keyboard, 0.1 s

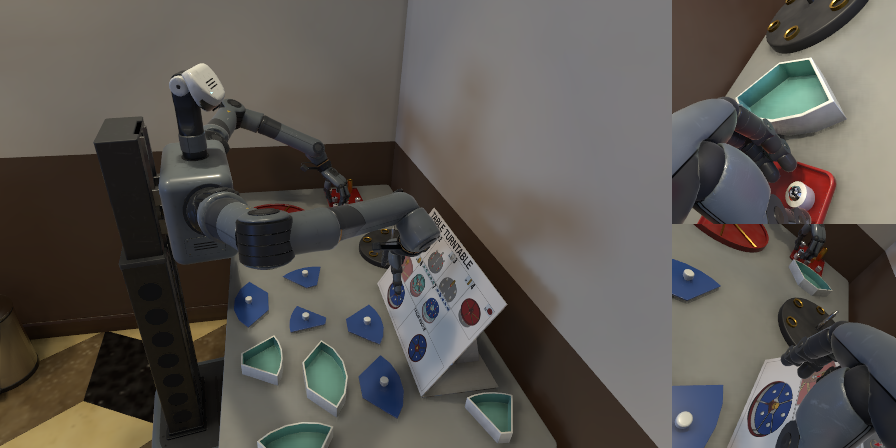R 158 661 873, 0 100 -1, -9 1 100, 96, tips 17 -13 122, 29 106 123, 6 107 125, -18 107 121. L 14 805 1555, 3 100 -1, -88 3 48, 33, tips 17 -22 124, 26 -70 125, 6 -72 124, -13 -40 67. Base. Camera 841, 1 51 86, 100 -2 0

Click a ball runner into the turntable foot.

L> f2 x7 thumb 0 -2 0 index 0 1 0 middle 0 1 0
